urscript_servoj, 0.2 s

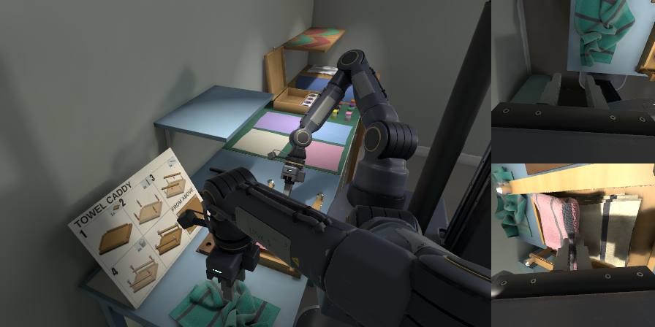R joints 54 52 42 127 -49 23 24, 331 -138 120, 0 58 -81, 0 -81 -58, 8. L joints 100 36 105 127 -57 78 29, 294 331 283, 0 0 -100, -1 -100 0, 37. Torso joints 593. Base. Camera 125 654 794, 34 -77 -54, -91 -41 0
servoj([0.9402, 0.9035, 0.7254, 2.2236, -0.8547, 0.4033, 0.4178]) # right
rq_move(236) # right
servoj([1.7393, 0.6370, 1.8260, 2.2097, -0.9888, 1.3593, 0.5032]) # left
rq_move(169) # left
set_torso([0.593])
set_base([0.000, 0.000, 0.0000])

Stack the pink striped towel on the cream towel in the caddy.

servoj([1.0831, 0.9929, 0.7790, 2.1739, -0.8278, 0.4707, 0.2693]) # right
rq_move(244) # right
servoj([1.7373, 0.6359, 1.8243, 2.2095, -0.9893, 1.3591, 0.5041]) # left
set_base([0.000, 0.000, 0.0001])
